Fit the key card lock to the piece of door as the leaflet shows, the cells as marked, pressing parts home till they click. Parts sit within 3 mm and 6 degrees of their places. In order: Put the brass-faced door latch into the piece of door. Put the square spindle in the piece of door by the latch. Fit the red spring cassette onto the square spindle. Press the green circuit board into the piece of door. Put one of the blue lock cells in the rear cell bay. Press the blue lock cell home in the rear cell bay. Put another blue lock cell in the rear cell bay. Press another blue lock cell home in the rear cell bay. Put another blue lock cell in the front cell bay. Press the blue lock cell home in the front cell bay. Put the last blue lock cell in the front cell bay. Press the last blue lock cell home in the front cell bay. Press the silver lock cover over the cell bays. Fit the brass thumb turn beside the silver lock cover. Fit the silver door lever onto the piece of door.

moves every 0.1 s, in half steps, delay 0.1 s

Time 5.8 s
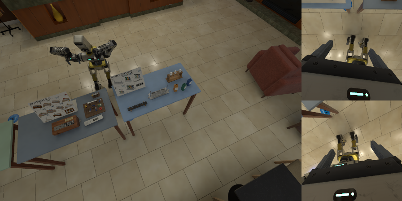C561 R256827564500600500402500482110e195798593 L339834567500600500402500481110e375801625

R500460500e500460500 L500460500e500460500
R500462500e500460500 L500462500e500460500
R500462500e500460500 L500462500e500460500
R500462500e500460500 L500462500e500460500
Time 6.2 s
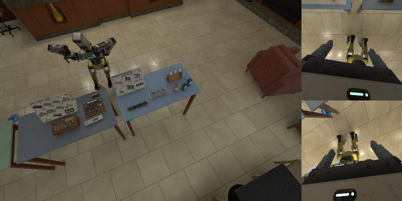C561 R256819564500600500402500481110e195792593 L339826567500600500402500481110e375794625

R500460500e500460500 L500460500e500460500
R500462500e498460501 L500462500e502460499
R500470500e496460499 L500470500e504462501
R500482500e496474499 L500482500e504474501
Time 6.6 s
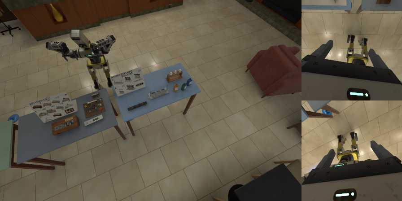C561 R256811564500600500402500481110e195783593 L339818567500600500402500481110e375785625

hold
hold
hold
B500500502
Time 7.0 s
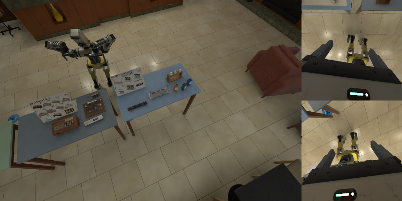C561 R256809564500600500402500482110e195780592 L339816567500600500402500481110e376782625

B501500508
B501500515
B502500521
B502500527
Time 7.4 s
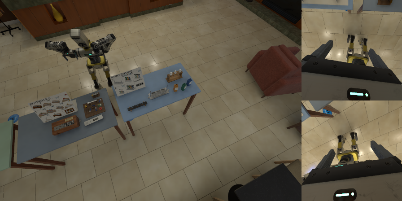C561 R259809562500600500403500478110e197780589 L342816569500600500403500477110e377782628

B503500534
L503500501 B503500540
R502500499 B503500546
B504500551
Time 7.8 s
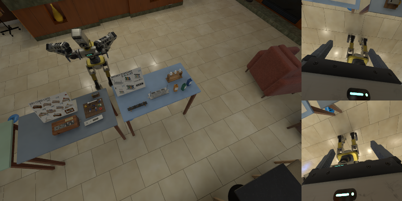C561 R268809560500600500405500468110e202780582 L350816575500600500405500468110e378782636

B505500556
B505501561
B505501566
B505500569
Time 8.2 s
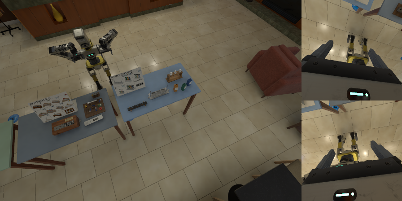C561 R284809558500600500412500452110e215780568 L362816587500600500412500452110e379782651

B505500573
R500500500 B506500576
L501500502 B506501579
B506501581
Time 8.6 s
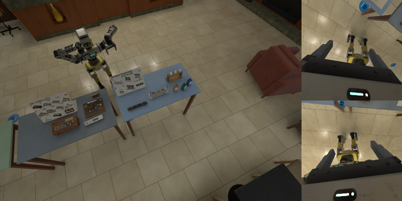C561 R307809560500600500427500431110e240779551 L375816608500600500427500431110e375782677

B507501583
B507500584
B506500584
B506500584
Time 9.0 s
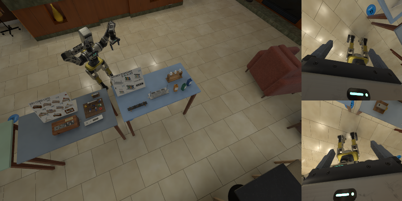C561 R329809568500600500447500415110e266779542 L383816631500600500447500415110e365782698

B507501584
B507501584
B506500582
B506500580
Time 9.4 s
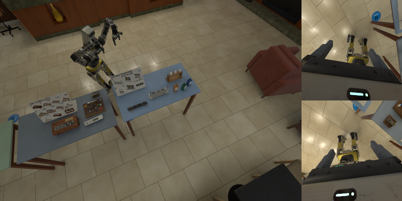C561 R348809581500600500470500405110e294779540 L384816656500600500470500404110e350782716

B506500577
B506501574
B506501571
B505500567
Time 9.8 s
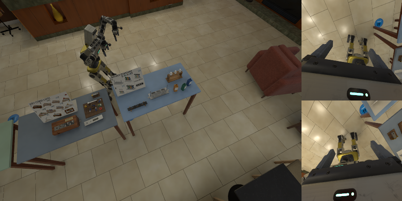C561 R360809594500600500490500400110e313779543 L381816675500600500490500400110e337782725

B504500563
B504500558
B505500553
L502500499 B504500548
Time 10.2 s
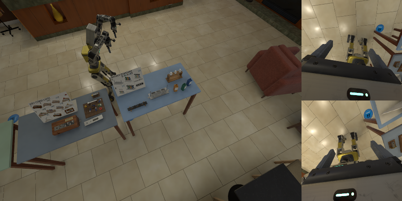C561 R369809609500600500509500400110e332779550 L374816691500600500509500400110e321782734

B503500542
B503500536
R499500498 B503500530
B502500524
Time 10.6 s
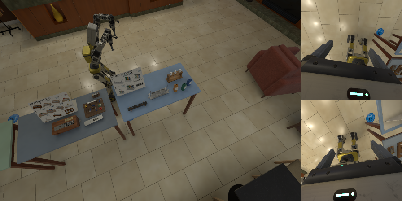C561 R373809619500600500521500402110e345779556 L368816701500600500521500402110e310782737

R499500498 B501500517
L499500498 B500500511
hold
hold
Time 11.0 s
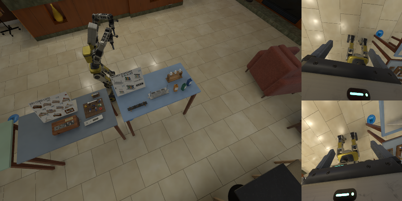C561 R374809623500600500526500403110e350780560 L366816705500600500526500403110e305782738

hold
B501500501
B504500501
B509500501
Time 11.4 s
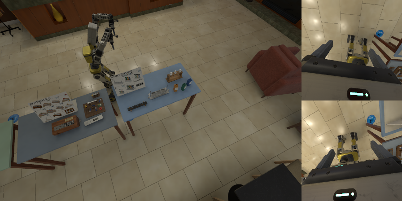C561 R375809623500600500526500403110e350780560 L366816705500600500526500403110e305782738

B514500502
B519500503
B524500504
B529500504
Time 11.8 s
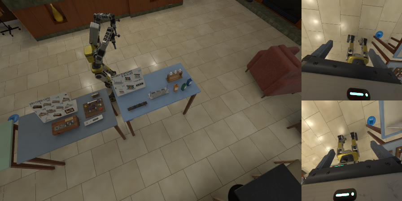C561 R383809625500600500526500404110e359780562 L373816708500600500526500404110e312782740

B533500504
B537500505
B541500506
B545501507
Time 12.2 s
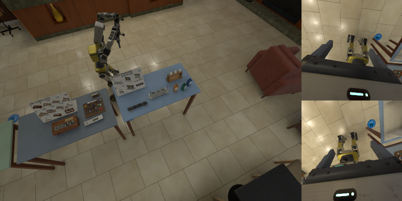C561 R396809630500600500528500404110e371780566 L385816712500600500528500404110e322782743

B549501507
B552500507
B555500507
B559500508
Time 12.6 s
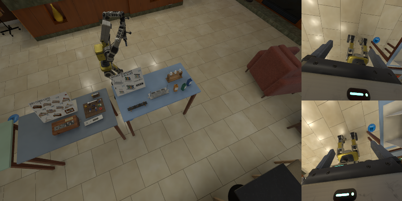C561 R420809639500600500530500405110e399780575 L408816721500600500530500405110e345782751

B562501509
B564501509
B567501509
B569500510
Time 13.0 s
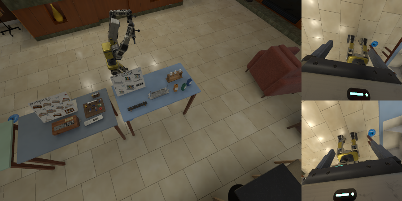C561 R443809649500600500532500405110e420780583 L429816731500600500532500405110e363782758

B570500510
B572501510
B573501510
B574501511
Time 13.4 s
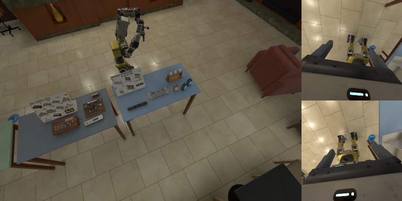C561 R473809662500600500535500406110e451780595 L456816743500600500535500406110e389782768

B575501511
B575501510
B574500510
B574500511
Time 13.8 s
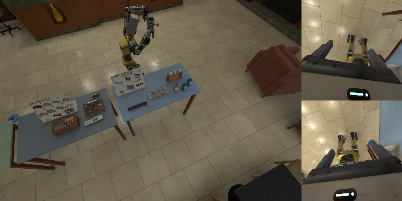C561 R508809678500600500538500408110e492780613 L488816759500600500538500408110e423782783

B574501511
B573501510
B571501510
B569500510
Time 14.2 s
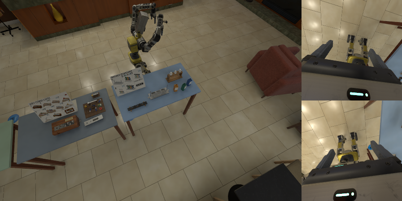C561 R533809692500600500541500409110e516780624 L511816772500600500541500409110e443782793

B567500509
B565501509
B563501509
B560500508
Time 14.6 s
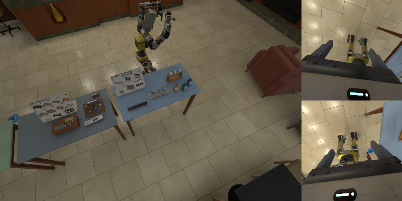C561 R563809708500600500544500410110e551780642 L538816788500600500544500410110e472782808

B557500508
B554501508
B550501507
B546500506
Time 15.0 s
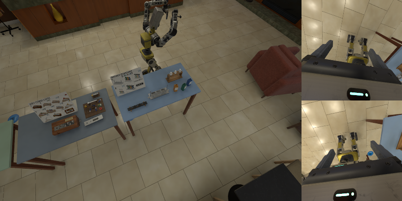C561 R584809721500600500546500411110e574780654 L557816800500600500546500411110e491782819

B543500506
B539500506
B534500505
B530500504
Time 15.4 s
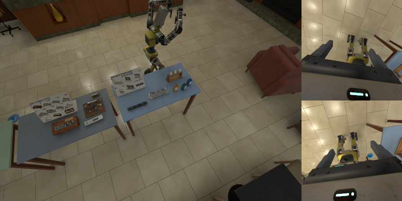C561 R598809730500600500547500412110e587780661 L570816808500600500547500412110e502782825

B525500503
B521500503
B516500502
B511500502
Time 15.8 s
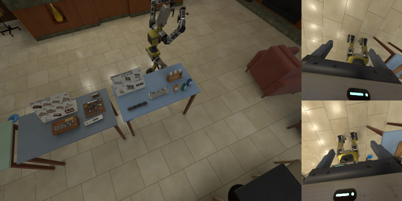C561 R608809736500600500548500412110e599780669 L579816814500600500548500412110e512782831

B506500501
hold
hold
hold
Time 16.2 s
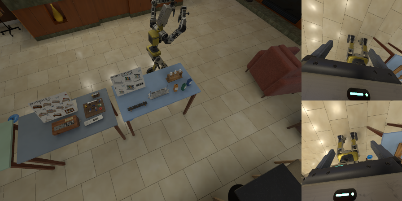C561 R609809737500600500548500412110e601780669 L580816814500600500548500412110e513782831

B502500499
B505500496
B509500493
B513500490
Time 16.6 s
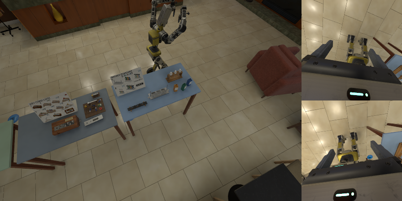C561 R610809736500600500547500412110e602780669 L582816814500600500547500412110e516782832

B517500487
B520500483
B523499480
B527499477
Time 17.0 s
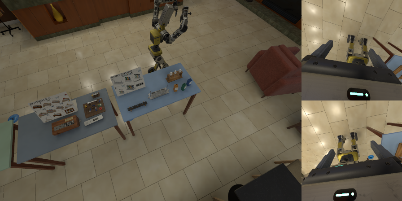C561 R617809736500600500544500410110e605780670 L592816815500600500544500410110e524782835

L502500499 B531499474
B535499471
B538499468
B541499466
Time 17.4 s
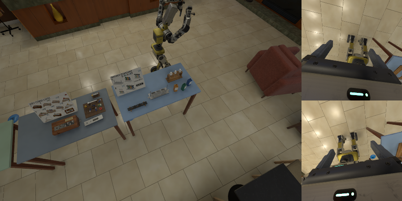C561 R632809735500600500535500406110e614780669 L615816816500600500535500406110e551782842

B544499463
B547498460
B550498458
R501500497 B553498456
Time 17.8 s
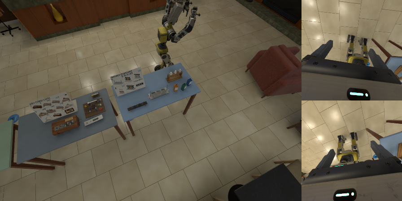C561 R650809730500600500524500403110e624780668 L642816813500600500524500403110e582782847

B556498453
L502500499 B559497451
B561497449
B563497447
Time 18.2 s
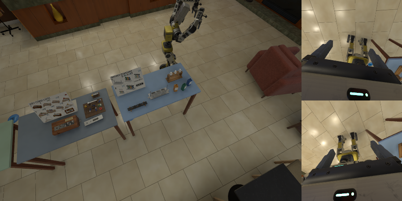C561 R669809724500600500511500401110e634780665 L672816806500600500511500401110e612782848

B565497446
B567497444
B569496442
B570496441
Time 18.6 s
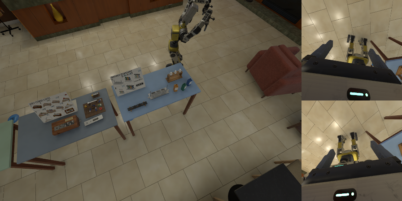C561 R692809711500600500494500400110e647780660 L709816792500600500494500400110e656782843

B571496440
B573496439
B574496439
B575496438
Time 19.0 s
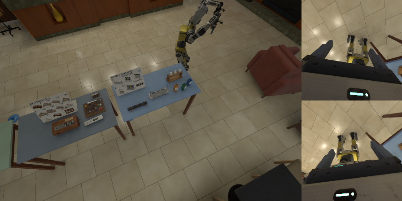C561 R714809693500600500476500403110e661780651 L746816770500600500476500403110e703782830

B575496437
B575495436
B576495436
B576496437
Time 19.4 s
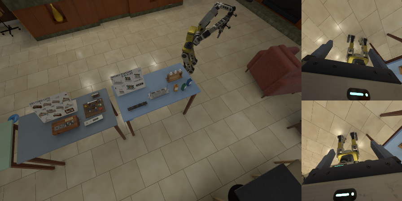C561 R734809671500600500458500409110e673780639 L780816739500600500458500409110e749782807

B575496437
B575496437
L497500499 B575496437
B574496438
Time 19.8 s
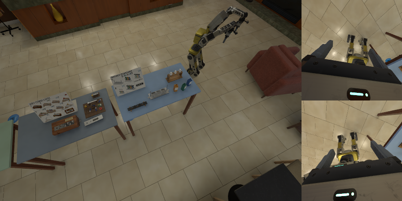C561 R750809641500600500439500421110e686780621 L810816698500600500439500421110e799782766

B573496439
B572496440
B570496441
B568496443
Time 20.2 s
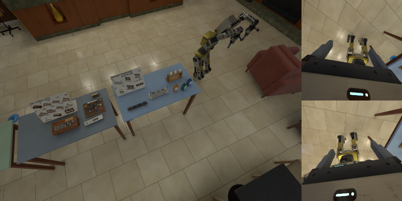C561 R758809617500600500427500431110e691780610 L827816664500600500427500431110e823782738

B567496444
R498500501 B565497445
B563497447
B561497449
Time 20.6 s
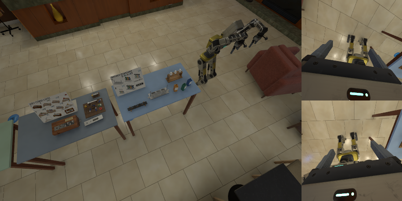C561 R762809591500600500417500445110e694780595 L837816625500600500417500445110e847782698

B559498451
B556498453
B553498455
B551498458
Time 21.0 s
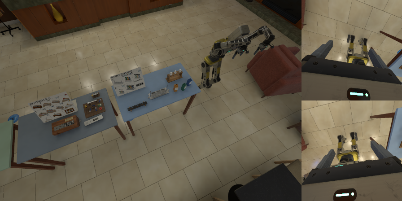C561 R762809568500600500409500458110e695780582 L842816591500600500409500458110e862782661

B548498460
B545498463
B541499465
B538499468
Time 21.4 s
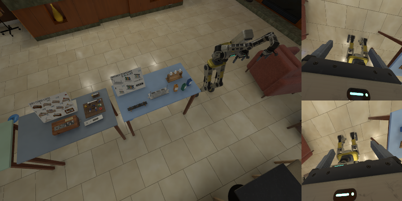C561 R759809547500600500405500470110e695780568 L841816560500600500405500470110e871782622

B535499471
L501500502 B531499474
R500500500 B527500477
B524500480
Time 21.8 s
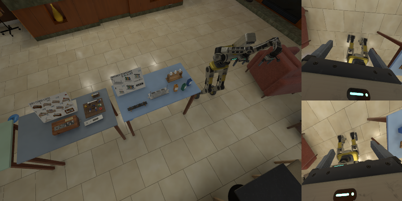C561 R756809536500600500403500477110e694780563 L839817542500600500403500477110e873782605

B521500483
B517500486
R500500500 B512500489
B508500493
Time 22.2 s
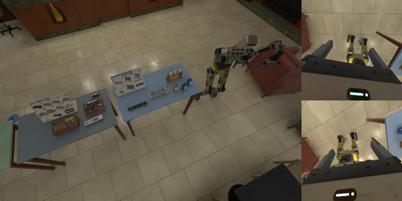C561 R754809528500600500402500482110e693780558 L837817531500600500402500482110e874782591

B505500496
hold
hold
hold
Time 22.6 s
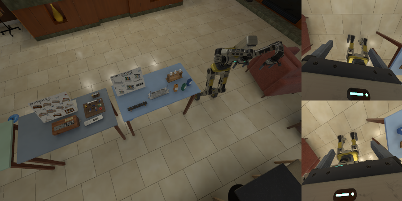C561 R753809527500600500401500483110e692780557 L836816529500600500402500483110e874782587

hold
B503500499
B506500497
B510500495
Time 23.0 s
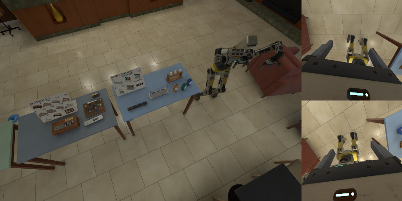C561 R753809526500600500401500483110e692780556 L836816528500600500401500483110e874782585

B513500494
B516500493
B520500491
B523500490
